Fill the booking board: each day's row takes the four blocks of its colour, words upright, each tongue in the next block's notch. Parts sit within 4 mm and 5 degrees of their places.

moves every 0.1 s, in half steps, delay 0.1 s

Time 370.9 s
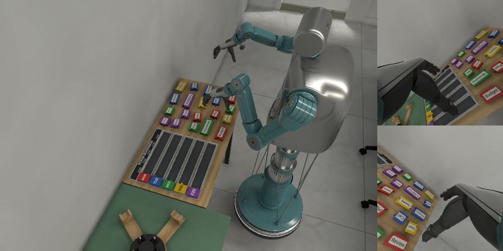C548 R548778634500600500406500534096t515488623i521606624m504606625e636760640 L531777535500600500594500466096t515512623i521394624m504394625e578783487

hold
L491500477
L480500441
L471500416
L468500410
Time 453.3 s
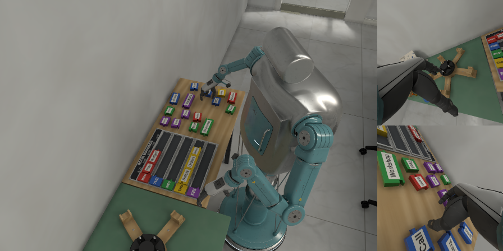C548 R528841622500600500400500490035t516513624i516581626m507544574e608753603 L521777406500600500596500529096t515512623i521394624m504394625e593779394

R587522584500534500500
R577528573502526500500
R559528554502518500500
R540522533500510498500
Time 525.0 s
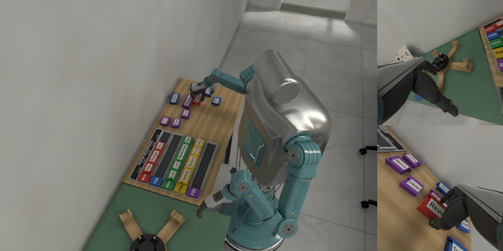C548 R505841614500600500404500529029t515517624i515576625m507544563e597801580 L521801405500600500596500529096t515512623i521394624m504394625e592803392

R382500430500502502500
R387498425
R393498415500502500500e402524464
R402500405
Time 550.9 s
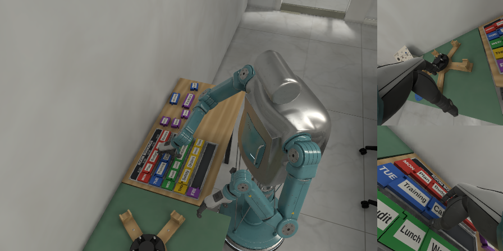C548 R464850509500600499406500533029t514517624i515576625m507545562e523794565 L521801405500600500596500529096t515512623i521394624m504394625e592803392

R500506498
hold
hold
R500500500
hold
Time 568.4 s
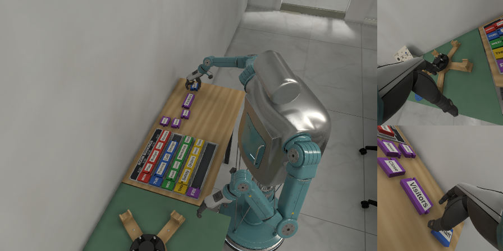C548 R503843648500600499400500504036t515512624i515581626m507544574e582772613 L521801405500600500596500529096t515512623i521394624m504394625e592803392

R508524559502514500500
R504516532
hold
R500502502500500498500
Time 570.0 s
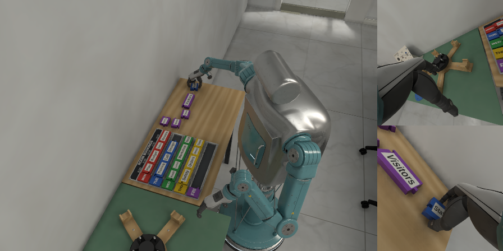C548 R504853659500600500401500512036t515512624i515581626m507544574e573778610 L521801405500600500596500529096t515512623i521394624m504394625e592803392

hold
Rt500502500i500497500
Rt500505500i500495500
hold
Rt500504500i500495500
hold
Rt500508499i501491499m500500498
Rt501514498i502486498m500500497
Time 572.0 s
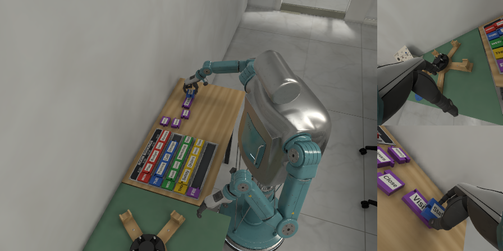C548 R497841627500600501402500518029t515516624i515576626m507544564e589774610 L521801405500600500596500529096t515512623i521394624m504394625e592803392

R468498372500506502500
R470500372500506502500
R470500372498506500500
R468500372498506500500
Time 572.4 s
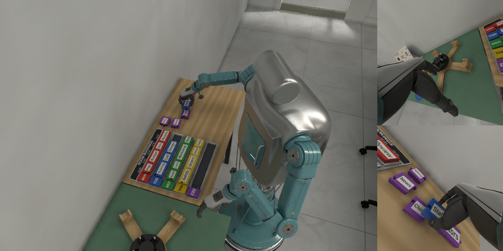C548 R490841597500600500403500524029t515516624i515576626m507544563e585788601 L521801405500600500596500529096t515512623i521394624m504394625e592803392

R468500372500506500500
R470500370500508500500
R470502372498508500500
R470506374498506500500
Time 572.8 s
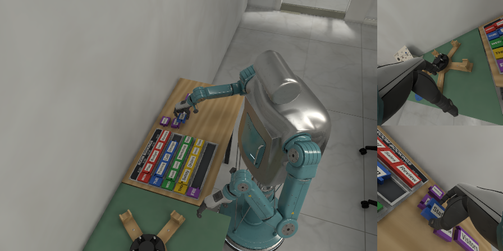C548 R484841573500600500404500528029t515516624i516576626m507544563e577798593 L521801405500600500596500529096t515512623i521394624m504394625e592803392

R472510382500504500500
R477512396500504500500
R483512425500504500500
R489510451
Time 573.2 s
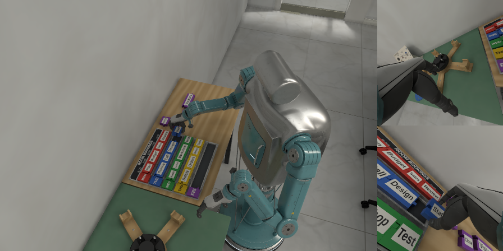C548 R478843550500600500405500532029t515516624i516576626m507544563e566807577 L521801405500600500596500529096t515512623i521394624m504394625e592803392

R495506478
R499502492
hold
Rt502516498i501484497m500501499
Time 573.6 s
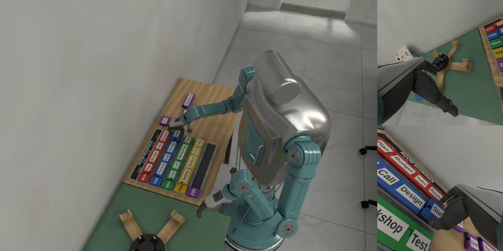C548 R477844545500600500405500533029t515516624i516576626m507544563e563809572 L521801405500600500596500529096t515512623i521394624m504394625e592803392

hold
hold
R500500502500502500500
R502500502
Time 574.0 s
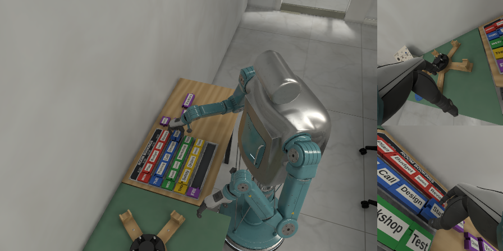C548 R477844545500600500405500532029t516516625i515576625m507545563e564809572 L521801405500600500596500529096t515512623i521394624m504394625e592803392

hold
hold
hold
R498502500502498500500
R496504498506494500500
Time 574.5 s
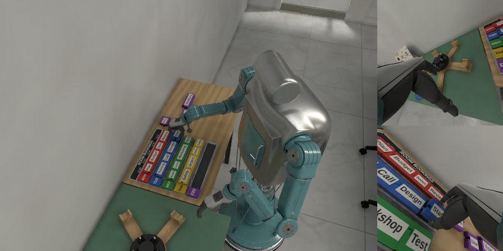C548 R477844545500600501406500533029t516516625i515576625m507545563e564810572 L521801405500600500596500529096t515512623i521394624m504394625e592803392

R496506496
R498508498
R500510500
R500510500
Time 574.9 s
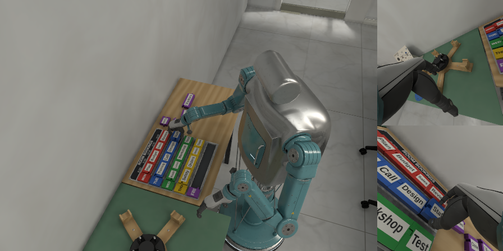C548 R477846545500600503405499531029t516516625i515576625m507545563e563810572 L521801405500600500596500529096t515512623i521394624m504394625e592803392

R500512498
R500512498
R500512500
R500512500
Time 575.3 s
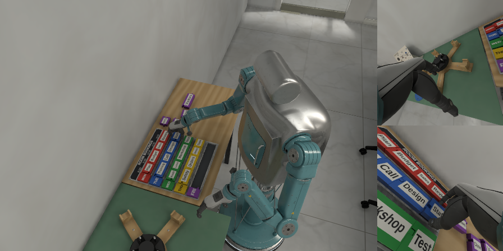C548 R477848545500600503405499531029t516516625i515576625m507545563e564810572 L521801405500600500596500529096t515512623i521394624m504394625e592803392

R500512500
R500510500t500517497
R500506500
hold
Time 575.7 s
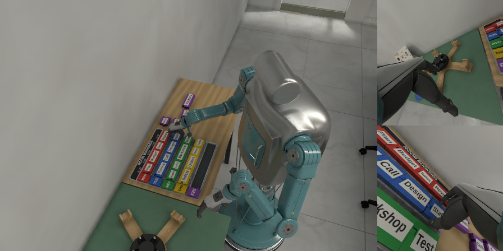C548 R477850545500600503405499531030t516516625i515576625m507545563e564810571 L521801405500600500596500529096t515512623i521394624m504394625e592803392

hold
Rt500511499i501490499
Rt500502500i500498500
Rt500499500i500501500
Rt500499500i500501500
Rt500498500i500502500
Rt500498500i500502500
Rt500497500i500503500
Rt500498500m500499502
Rt500499500m500499506
hold
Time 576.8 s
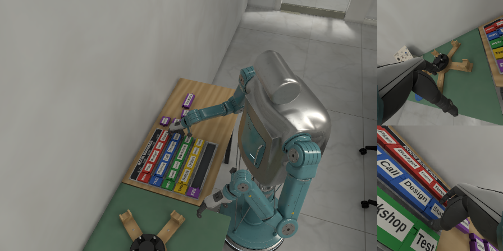C548 R477850545500600503405499531036t516512625i514580626m507545563e564810571 L521801405500600500596500529096t515512623i521394624m504394625e592803392

R500492498t500501500m500500506
R500472498i501500500m500500506
R500456504500498500500e487494513
R499460522e490488525
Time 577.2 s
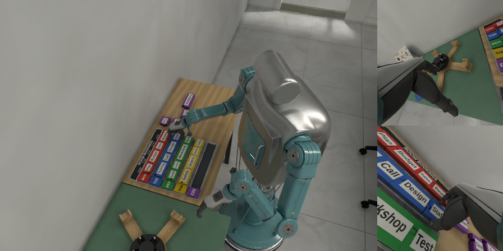C548 R477848545500600503405499531035t516512625i515581626m507544571e564810571 L521801405500600500596500529096t515512623i521394624m504394625e592803392

R497474546500496498500m499500502
R497486576498494498500
R496494598498494500500
R497512606498494500500
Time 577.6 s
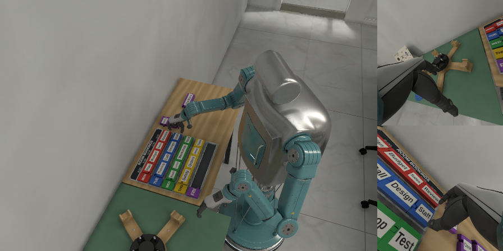C548 R476842554500600502404500528035t516513625i515581626m506544574e564806579 L521801405500600500596500529096t515512623i521394624m504394625e592803392

R498526596498492500500
R497530574498494500500
R497524548
R499512522
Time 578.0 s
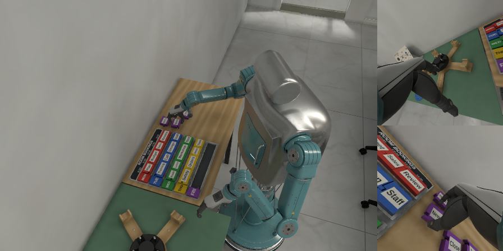C548 R476846574500600500403500523035t516513625i515581626m506544574e569799591 L521801405500600500596500529096t515512623i521394624m504394625e592803392

hold
hold
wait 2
R500502498
R500502496
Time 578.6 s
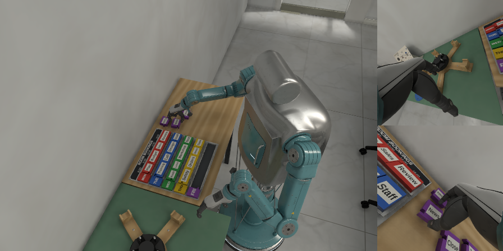C548 R476847576500600501403500523035t516513625i515581626m506544574e569799591 L521801405500600500596500529096t515512623i521394624m504394625e592803392

hold
hold
hold
R500506502498498500500
R500512502
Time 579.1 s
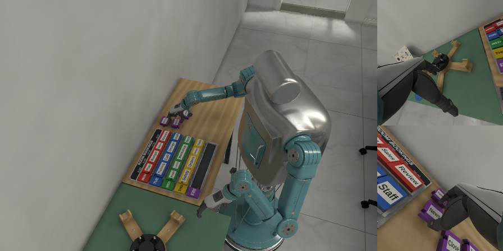C548 R476848575500600500403500523035t516513625i515581626m506544574e569800591 L521801405500600500596500529096t515512623i521394624m504394625e592803392

R500518502
R500520498500500502500
R500520498
R500516500
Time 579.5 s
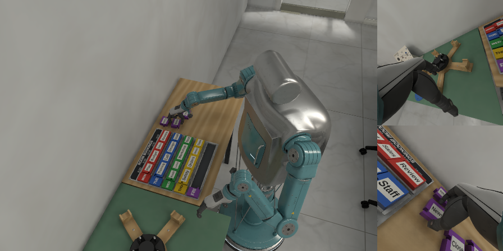C548 R476851575500600500403500522035t516513625i515581626m506544574e570800590 L521801405500600500596500529096t515512623i521394624m504394625e592803392

R500508502
R500504500
hold
hold
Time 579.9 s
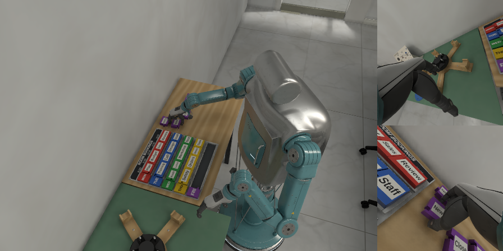C548 R476853575500600500403500522035t516513625i515581626m506544574e570801589 L521801405500600500596500529096t515512623i521394624m504394625e592803392

hold
hold
hold
R500498502
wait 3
Rt500505500i500495500
hold
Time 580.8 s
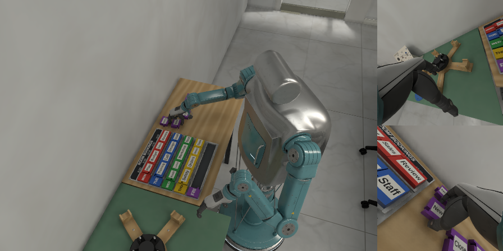C548 R476853576500600500403500522035t516513625i515581626m506544574e570801590 L521801405500600500596500529096t515512623i521394624m504394625e592803392

Ri500495500
Rt500502500
Rt500507499i501492499m501500498
Rt500514498i501486498m501500497
R500488500t500516497i501485497m500500497
R500466500t500517497i501484497m500500497
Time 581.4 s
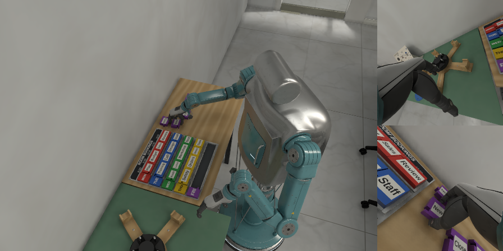C548 R476852576500600500403500522029t515517625i515576626m506544572e570800590 L521801405500600500596500529096t515512623i521394624m504394625e592803392

R497452492t501516497m500500497
R487454477i502484497m500500497
R477462446500502500500m500500497
R470472410500504498500
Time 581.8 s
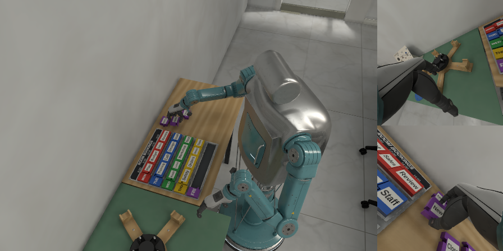C548 R474844573500600500403500523029t515517624i515576625m506544569e568800591 L521801405500600500596500529096t515512623i521394624m504394625e592803392

R472482382500504498500m500500497e440532438
R482492371500504500500e449532427
R498498370500504500500m500500497
R512500369500504500500
